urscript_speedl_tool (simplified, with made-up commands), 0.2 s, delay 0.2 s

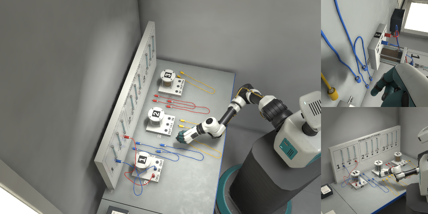R 91 1677 850, -70 55 46, -52 6 -85, 12, tips 15 27 124, 15 66 125, 6 43 74, -10 40 66, -22 39 60. Base. Camera 1762, -1 85 53, 100 1 0

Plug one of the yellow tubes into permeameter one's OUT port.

speedl(in_tool([0.010, -0.005, -0.005, -0.02, 0.01, 0.02]), a=5)
rq_move(223)
set_thumb([0.000, 0.000, 0.000])
set_index([0.000, 0.000, 0.000])
set_middle([0.000, 0.000, 0.000])
set_ring([0.000, 0.000, 0.000])
set_little([0.000, 0.000, 0.000])
set_base([0.000, 0.000, 0.00])
